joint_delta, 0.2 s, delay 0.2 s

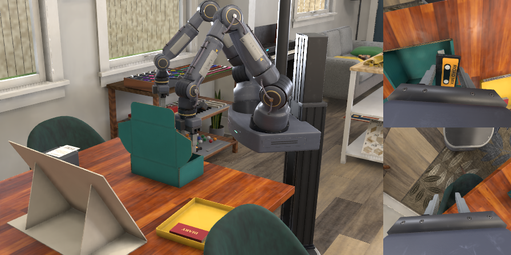R joints -23 37 -29 102 -5 44 -1, 460 -216 146, 0 0 -100, -6 100 0, 40. L joints -34 44 -58 110 25 42 -2, 419 267 130, -1 0 -100, -50 87 1, 55. Torso joints 509. Base. Camera 680 1841 734, -16 -94 -31, -99 17 0

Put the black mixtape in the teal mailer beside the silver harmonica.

R499499500501500499501500 L489618527398584534683494 B500500500
